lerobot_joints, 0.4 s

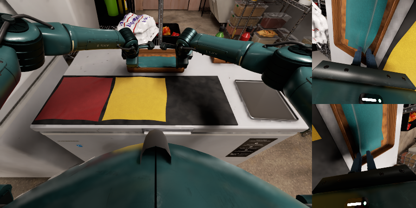R joints 82 17 -94 60 -119 59 142, 690 -115 884, 53 -1 -85, 85 0 53, 15. L joints 94 12 -119 58 -99 47 147, 693 102 884, 54 0 -84, -84 0 -54, 15. Torso joints 377. Base. Head 0 52. Camera 104 0 1298, 61 0 -79, 0 -100 0
{"right_j1.pos": 82.2, "right_j2.pos": 17.1, "right_j3.pos": -93.9, "right_j4.pos": 59.6, "right_j5.pos": -119.0, "right_j6.pos": 59.2, "right_j7.pos": 142.3, "right_grip.pos": 14, "left_j1.pos": 94.0, "left_j2.pos": 11.6, "left_j3.pos": -119.3, "left_j4.pos": 57.6, "left_j5.pos": -99.2, "left_j6.pos": 46.7, "left_j7.pos": 147.1, "left_grip.pos": 14, "t1.pos": 376.9, "forward.pos": 0.0, "left.pos": 0.0, "turn_left.pos": 0.0, "pan.pos": -0.1, "tilt.pos": 52.1}

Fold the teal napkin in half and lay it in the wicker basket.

{"right_j1.pos": 84.0, "right_j2.pos": 19.1, "right_j3.pos": -93.4, "right_j4.pos": 64.2, "right_j5.pos": -118.7, "right_j6.pos": 62.2, "right_j7.pos": 144.1, "right_grip.pos": 14, "left_j1.pos": 97.0, "left_j2.pos": 13.4, "left_j3.pos": -119.2, "left_j4.pos": 62.5, "left_j5.pos": -99.5, "left_j6.pos": 48.6, "left_j7.pos": 149.4, "left_grip.pos": 14, "t1.pos": 376.9, "forward.pos": 0.0, "left.pos": -0.2, "turn_left.pos": 0.0, "pan.pos": 0.0, "tilt.pos": 52.1}
